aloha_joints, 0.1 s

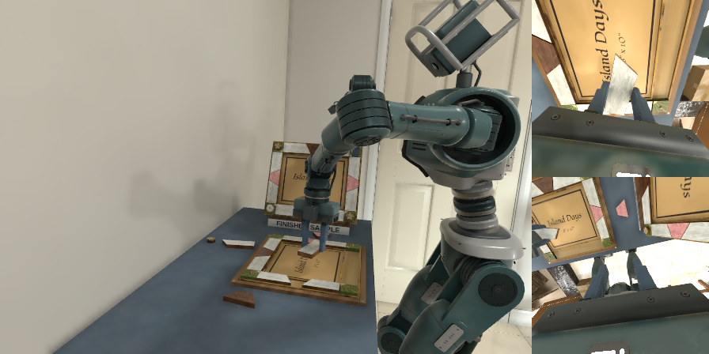R joints 99 33 -75 128 -71 101 98, 296 -88 307, 0 0 -100, -1 -100 0, 44. L joints 97 45 -121 117 -99 65 -34, 382 184 84, 1 0 -100, -96 29 -1, 39. Torso joints 430. Base. Camera 278 1117 430, 25 -95 -18, -97 -26 4
[1.689, 0.787, -2.107, 2.047, -1.720, 1.130, -0.592, 0.35, 1.732, 0.574, -1.310, 2.229, -1.245, 1.759, 1.709, 0.40, 0.430, 0.000, 0.000, 0.000]

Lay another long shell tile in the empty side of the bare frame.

[1.681, 0.816, -2.118, 2.113, -1.737, 1.149, -0.494, 0.27, 1.732, 0.574, -1.310, 2.229, -1.245, 1.759, 1.710, 0.40, 0.430, 0.000, 0.000, 0.000]
